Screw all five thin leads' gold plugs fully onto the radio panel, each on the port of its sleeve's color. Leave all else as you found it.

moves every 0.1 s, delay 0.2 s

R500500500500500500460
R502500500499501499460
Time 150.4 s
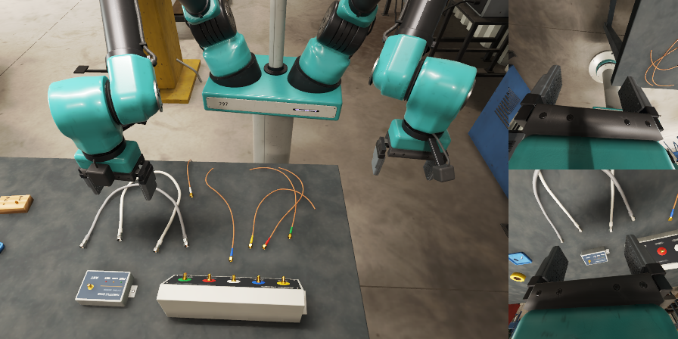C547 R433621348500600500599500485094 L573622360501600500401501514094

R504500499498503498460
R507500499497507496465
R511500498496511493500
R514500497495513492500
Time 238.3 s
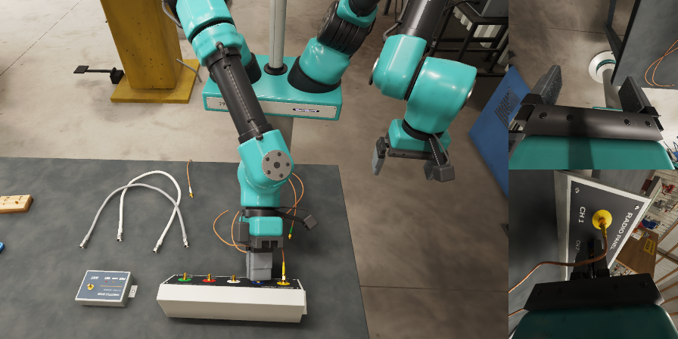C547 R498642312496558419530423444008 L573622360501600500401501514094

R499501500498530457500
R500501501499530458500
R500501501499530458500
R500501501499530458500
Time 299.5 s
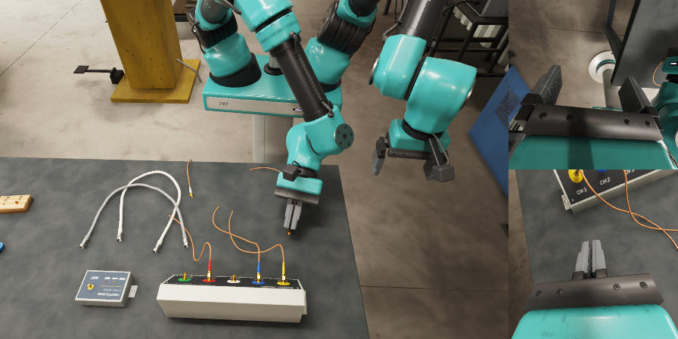C547 R515648342475555420404498528003 L573622360501600500401501514094

R484470493508500510500
R479473491509500509500
R475478489510500508500
R472484487511500507500
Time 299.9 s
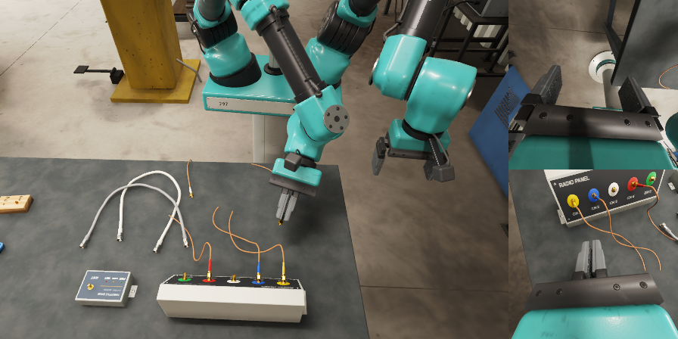C547 R509634339467559426406481527003 L573622360501600500401501514094

R469489486512500506500
R468493485513499505500
R468496485514499504500
R467499485514498503500
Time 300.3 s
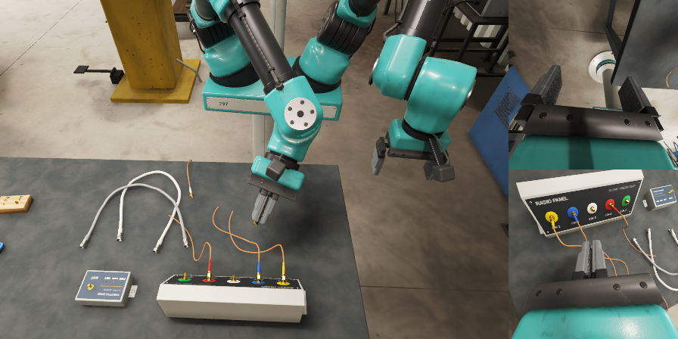C547 R496627334461567437408467522003 L573622360501600500401501514094

R467500485513496501500
R468501485513495500500
R468503484513494500500
R469505484512493499500
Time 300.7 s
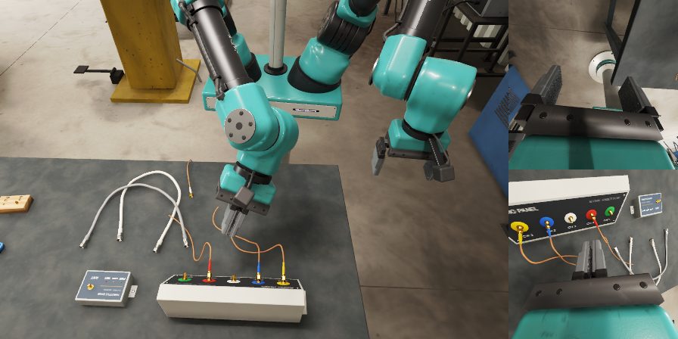C547 R484627328460576449409461512003 L573622360501600500401501514094

R470507486511492498500
R475511488511491497500
R482516490510491497500
R490516492507493498500
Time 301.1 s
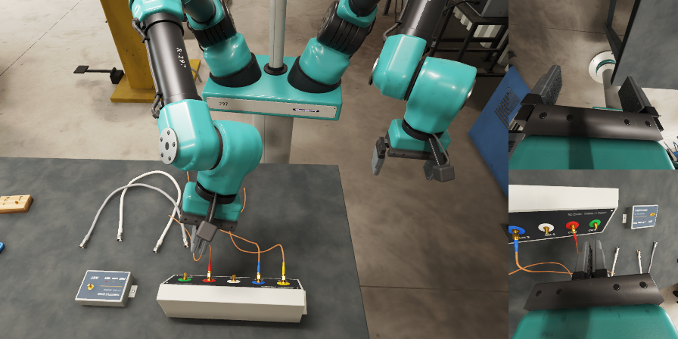C547 R469629321467587462408462493003 L573622360501600500401501514094

R496513494504496498500
R499509495502498499500
R500504496
R500501498
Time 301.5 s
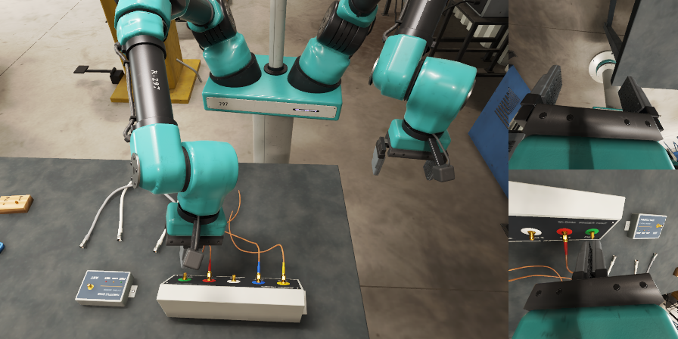C547 R465636318473591468408467481003 L573622360501600500401501514094

hold
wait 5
R500502498
R500504496
R500504496
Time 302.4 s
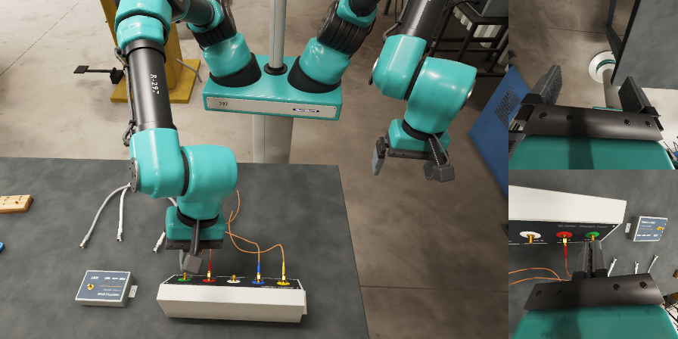C547 R465636317473591468408466481003 L573622360501600500401501514094

R500503496
R500503497
R500502497
R500501498
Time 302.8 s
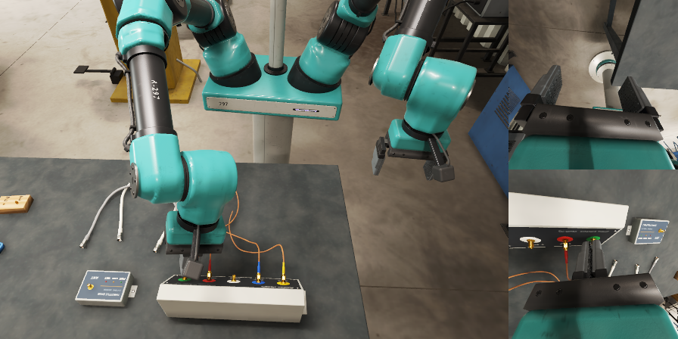C547 R465638315473591468408466481003 L573622360501600500401501514094

R500501498
R500502498
hold
R500501499
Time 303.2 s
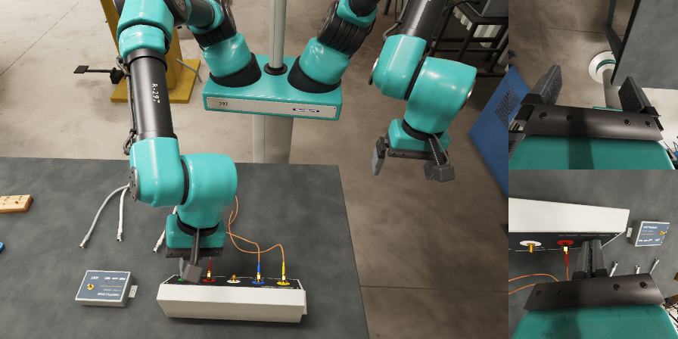C547 R465638314473591468408466481003 L573622360501600500401501514094

hold
hold
hold
hold
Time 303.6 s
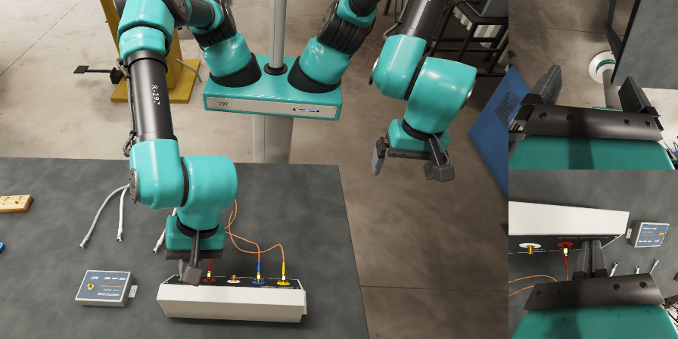C547 R465639314473591468408466481003 L573622360501600500401501514094

hold
hold
R500501499
hold
hold
R500501499500500500500
hold
hold
R500501500500500500517
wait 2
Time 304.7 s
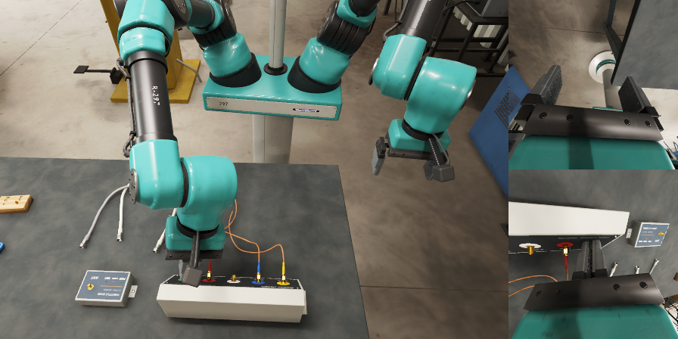C547 R465639313473591469408466481003 L573622360501600500401501514094

hold
hold
hold
R500500500498499500500
R499501500496499499500
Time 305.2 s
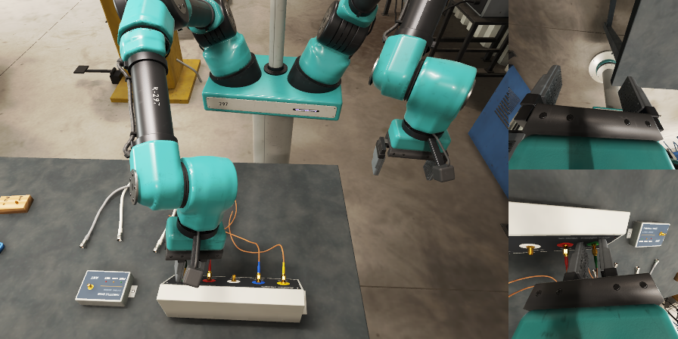C547 R465639313473591469408466481020 L573622360501600500401501514094

R499501500493498498500
R499503500489496498500
R498503501486495498500
R498503501484494497500
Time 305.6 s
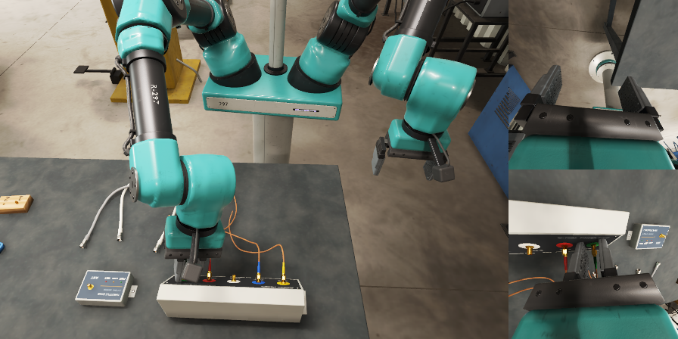C547 R464639313475589463408466481020 L573622360501600500401501514094

R498502500484494496500
R499503501485495496500
R499503501486495497500
R500502501488495497500
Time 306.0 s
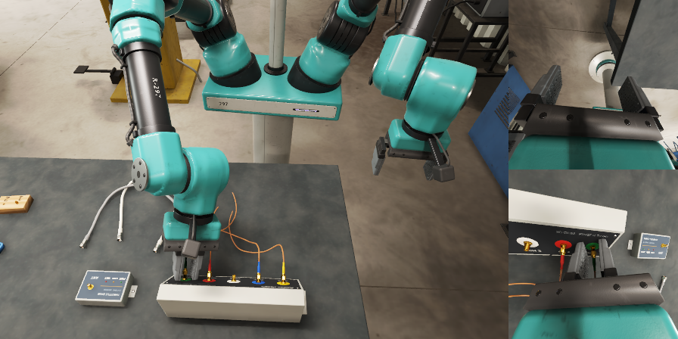C547 R463641313482579441408466482020 L573622360501600500401501514094

R500503501490496498500
R500502500491497498500
R500501500492497498500
R499501500493498499500
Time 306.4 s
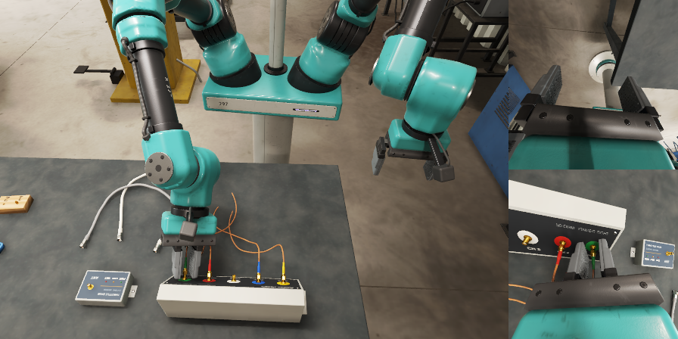C547 R463642314490567427408466481020 L573622360501600500401501514094

R500500500495498499500
R501500500496499499500
hold
hold
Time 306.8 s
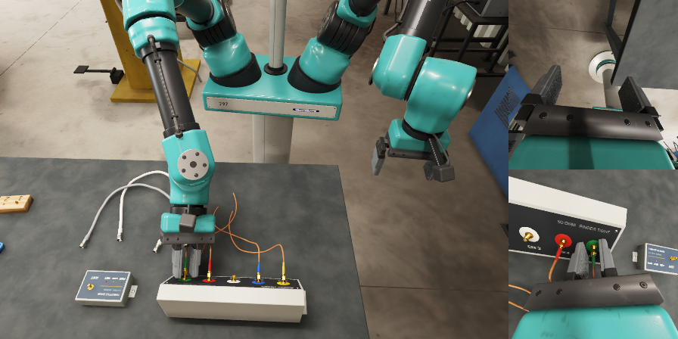C547 R463643314495560420408467481020 L573622360501600500401501514094

hold
R500500499
hold
hold
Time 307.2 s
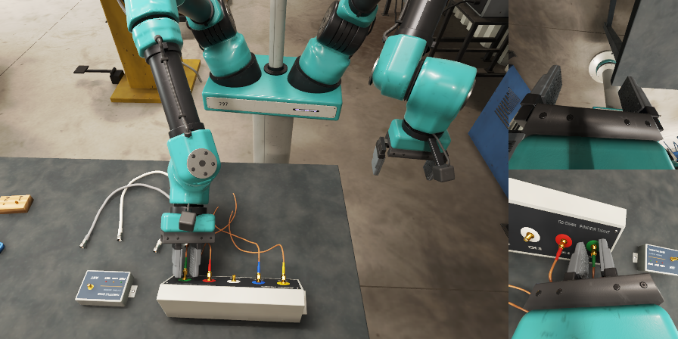C547 R463642314496558419407467481020 L573622360501600500401501514094

hold
R499500499500495507495
R499500499500490513500
R500500499501489516500
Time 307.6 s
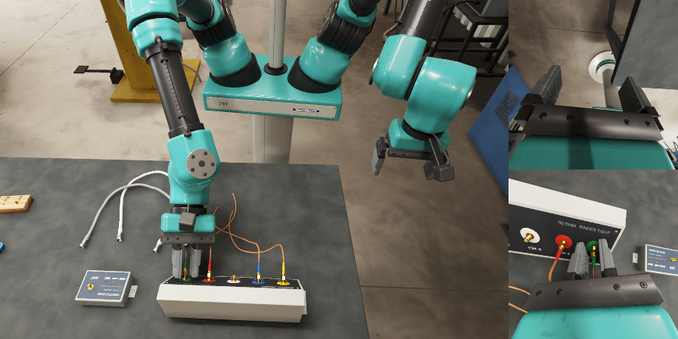C547 R463642314495558419408466481020 L573622360501600500401501514094

R500500500501489515485
R500500500500495506500
R500500500500505494500
R500500500499516478500
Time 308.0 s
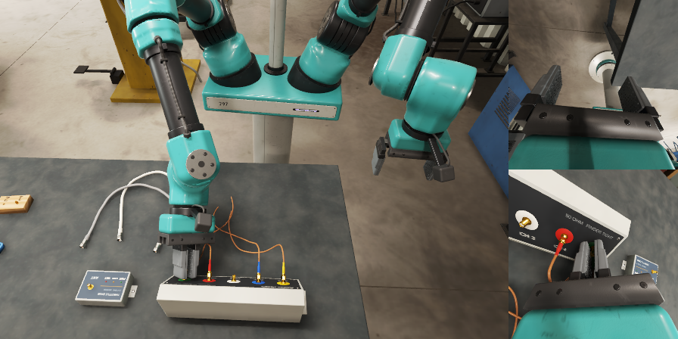C547 R463642313496558418421448468009 L573622360501600500401501514094

R500500500498525465500
R500500500498529459500
R500500500498529458500
R499500500498529459500
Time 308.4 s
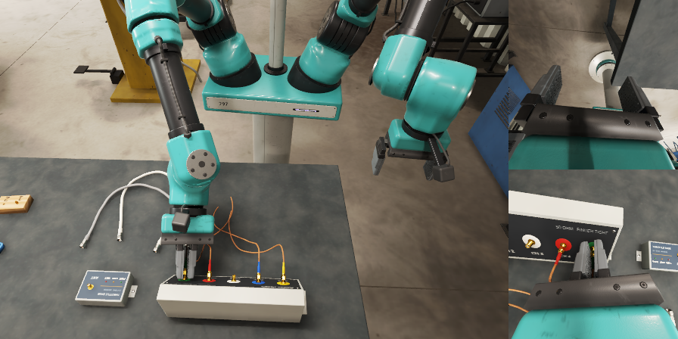C547 R463642313496558418402482493008 L573622360501600500401501514094

R499500500498530459500
R499500500498530458500
R500500500499530458510
R500500500499520473507 L500500500
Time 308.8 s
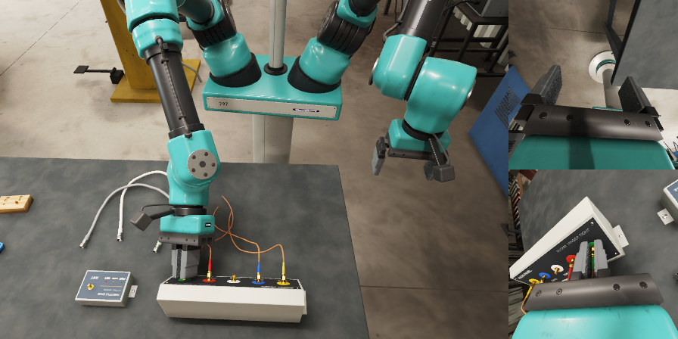C547 R463642313496557418417543534008 L573622360501600500401501514094

R500500500500504495500
R500500500501488516500
R499500500502477533500
R500500501502471541500
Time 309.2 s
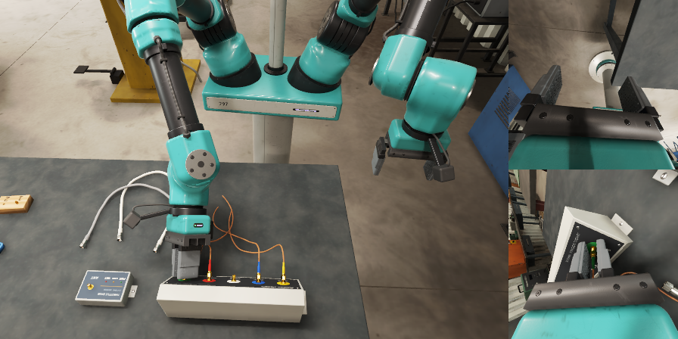C547 R463642313496558419442565549015 L573622360501600500401501514094

R500500500502470542500
R500500500502469543500
R500500500502469543500
R500500500502469543500
